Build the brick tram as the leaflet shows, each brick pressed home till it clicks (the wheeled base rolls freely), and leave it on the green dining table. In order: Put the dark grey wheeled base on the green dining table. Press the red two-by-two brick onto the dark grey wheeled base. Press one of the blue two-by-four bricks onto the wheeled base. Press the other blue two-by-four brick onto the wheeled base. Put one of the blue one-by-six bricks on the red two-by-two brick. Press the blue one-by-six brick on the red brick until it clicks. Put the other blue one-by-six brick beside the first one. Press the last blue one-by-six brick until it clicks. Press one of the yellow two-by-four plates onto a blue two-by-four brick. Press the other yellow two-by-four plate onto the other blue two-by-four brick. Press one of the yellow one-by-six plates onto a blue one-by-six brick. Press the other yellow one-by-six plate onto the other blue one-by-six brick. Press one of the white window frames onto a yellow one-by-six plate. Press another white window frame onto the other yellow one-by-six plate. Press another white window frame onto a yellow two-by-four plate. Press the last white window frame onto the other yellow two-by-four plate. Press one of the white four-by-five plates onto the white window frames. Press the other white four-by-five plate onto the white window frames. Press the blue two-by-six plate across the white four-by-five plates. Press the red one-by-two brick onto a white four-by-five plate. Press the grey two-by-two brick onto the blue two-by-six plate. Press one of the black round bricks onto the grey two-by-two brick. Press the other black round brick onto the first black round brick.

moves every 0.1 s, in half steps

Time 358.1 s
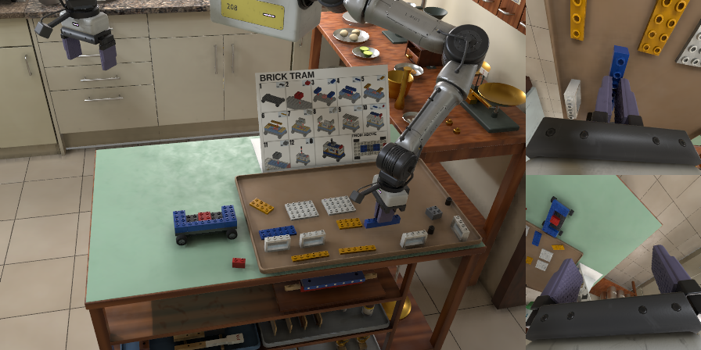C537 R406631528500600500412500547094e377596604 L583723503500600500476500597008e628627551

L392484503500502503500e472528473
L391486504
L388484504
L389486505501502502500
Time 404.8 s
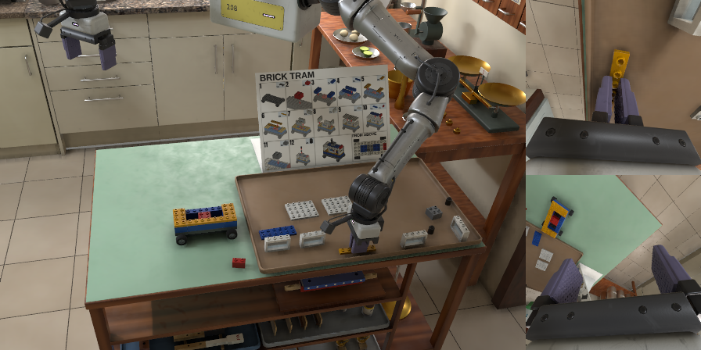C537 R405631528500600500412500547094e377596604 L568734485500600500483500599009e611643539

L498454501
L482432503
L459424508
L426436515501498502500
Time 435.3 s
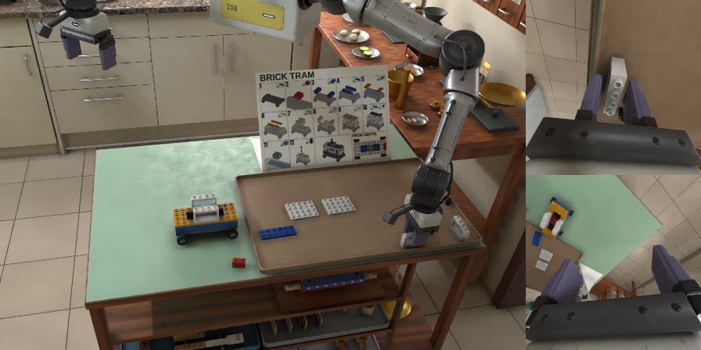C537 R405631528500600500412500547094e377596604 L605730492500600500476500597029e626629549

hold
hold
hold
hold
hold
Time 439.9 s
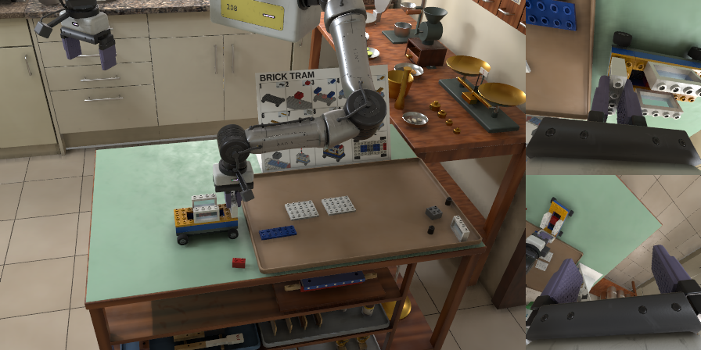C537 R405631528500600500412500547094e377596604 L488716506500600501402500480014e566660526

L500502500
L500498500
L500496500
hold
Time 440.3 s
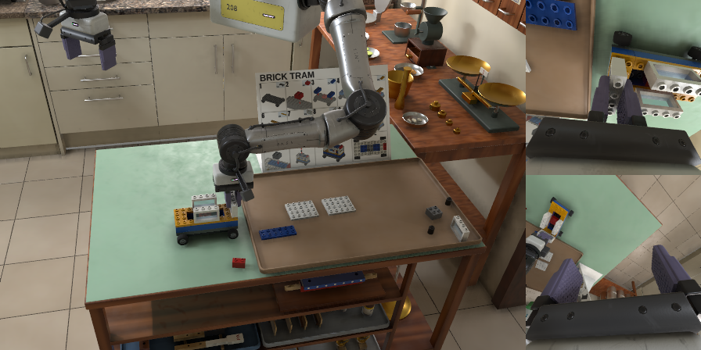C537 R405631528500600500412500547094e377596604 L488716506500600501402500480014e566660526

hold
L500498500
hold
hold
L500502500
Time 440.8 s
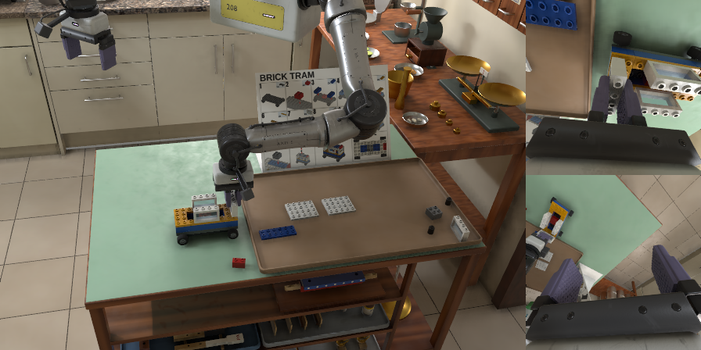C537 R405631528500600500412500547094e377596604 L488716506500600501402500480014e566660526

hold
L500504500
L502504499
L500504500
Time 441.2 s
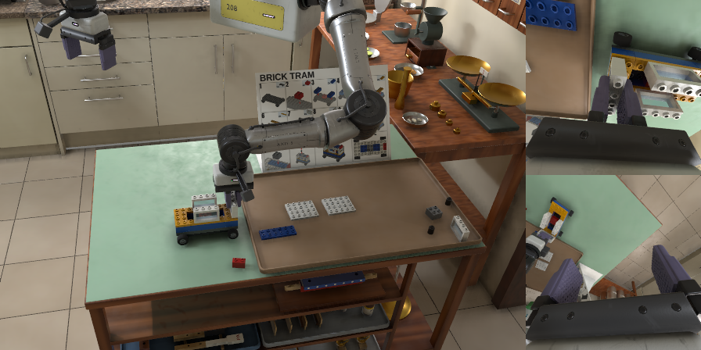C537 R405631528500600500412500547094e377596604 L488716506500600501402500480014e566660526

L501504502
hold
hold
hold
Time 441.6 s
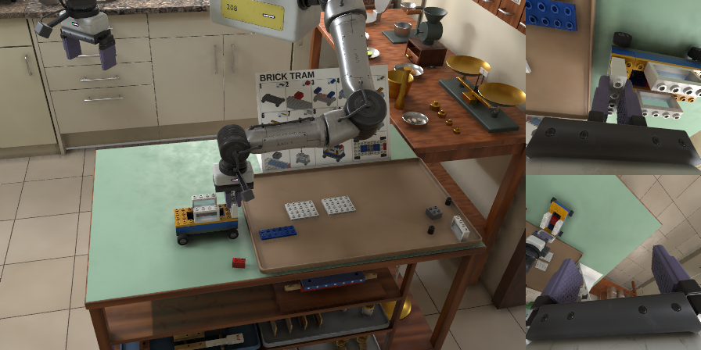C537 R405631528500600500412500547094e377596604 L488716506500600501402500480014e566660526

hold
L500504500
L500502500
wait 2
L501504502
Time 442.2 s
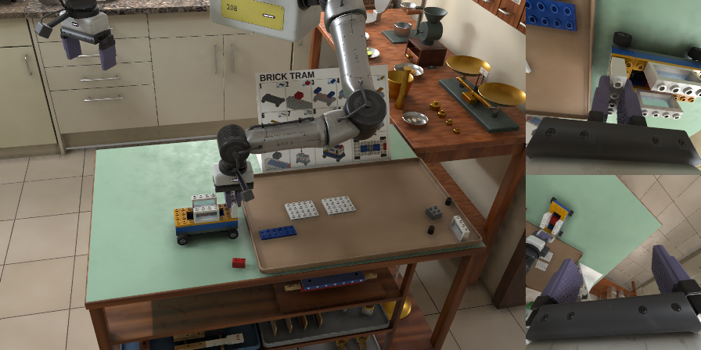C537 R405631528500600500412500547094e377596604 L488716506500600501402500480014e566660526

hold
hold
L500502500
L500498500
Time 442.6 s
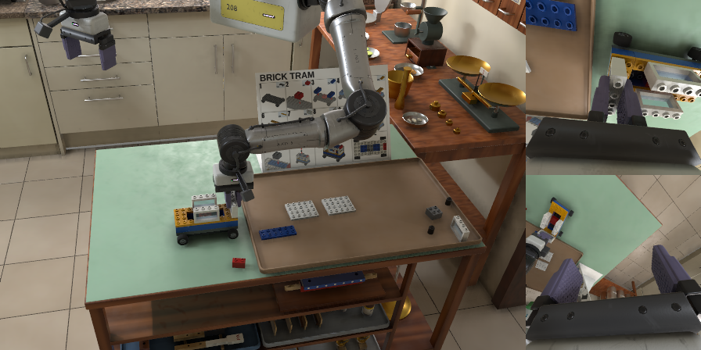C537 R405631528500600500412500547094e377596604 L488716506500600501402500480014e566660526

L500496500
hold
hold
L500498500
hold
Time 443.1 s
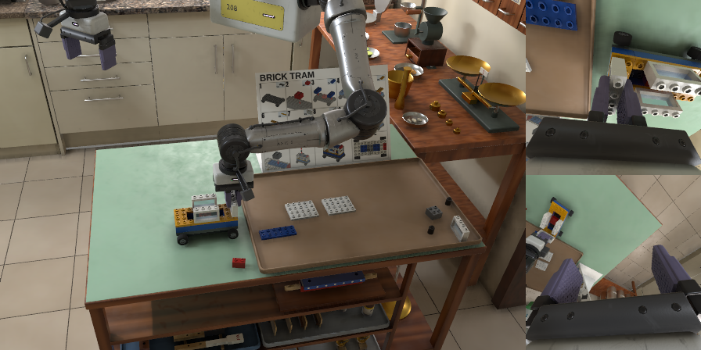C537 R405631528500600500412500547094e377596604 L488716506500600501402500480014e566660526

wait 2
L500502500
L500504500
L500506500
hold
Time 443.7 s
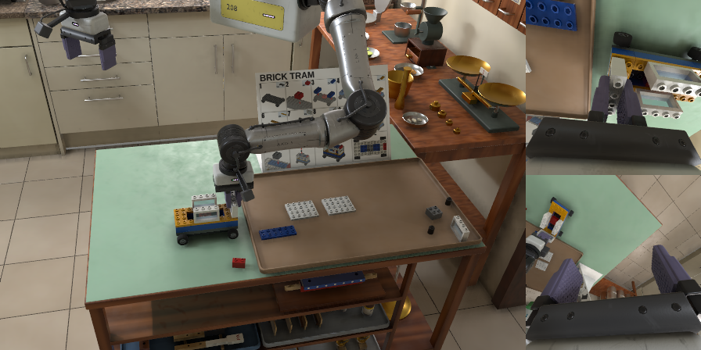C537 R405631528500600500412500547094e377596604 L488716506500600501402500480014e566660526

L501504502
L501504502
hold
hold
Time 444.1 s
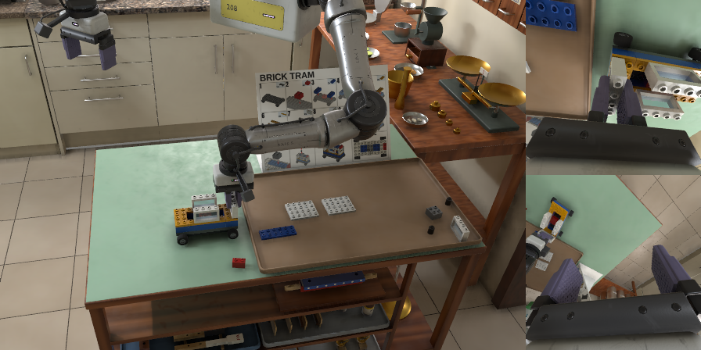C537 R405631528500600500412500547094e377596604 L488717506500600501402500480014e566660527

L501508502
L502512503
L504514505
L505518506
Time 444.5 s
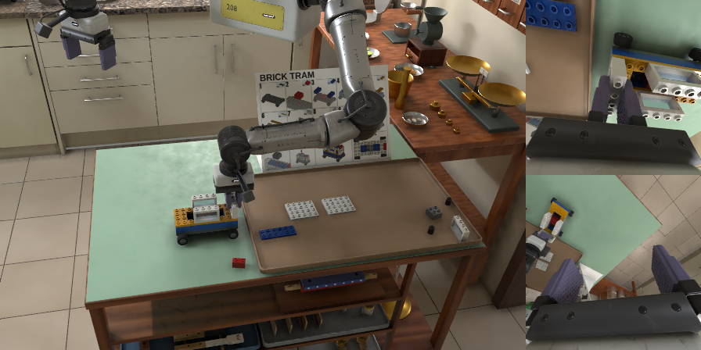C537 R405631528500600500412500547094e377596604 L488717506499600501402500480014e566660527

L503516508
hold
L501510504
L500506503
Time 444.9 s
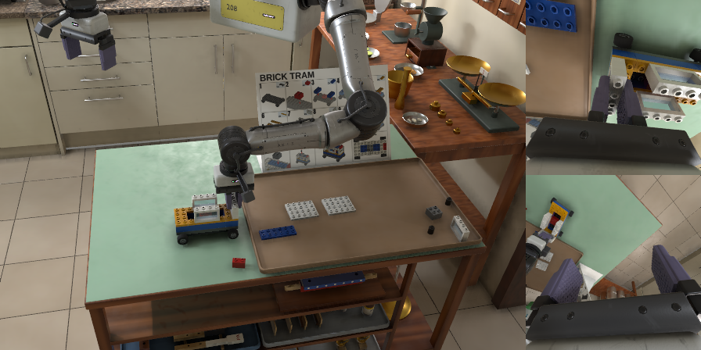C537 R405631528500600500412500547094e377596604 L488718506500600500402500480014e566661527

L498502501
L497500500
hold
L500500500
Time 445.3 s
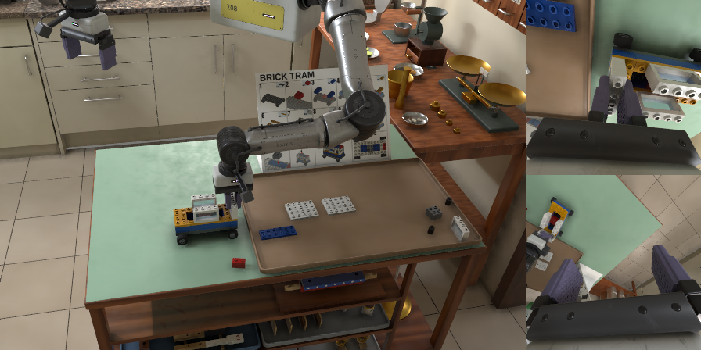C537 R405631528500600500412500547094e377596604 L488717506500600501402500480014e566661527

hold
hold
hold
hold
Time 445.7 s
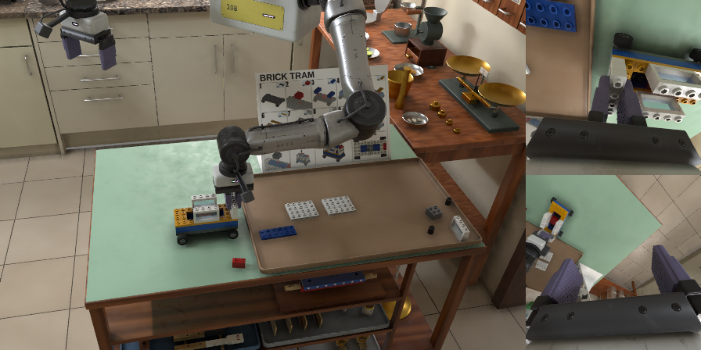C537 R405631528500600500412500547094e377596604 L488717506500600501402500480014e566661527

hold
L500500500500500500517
hold
hold
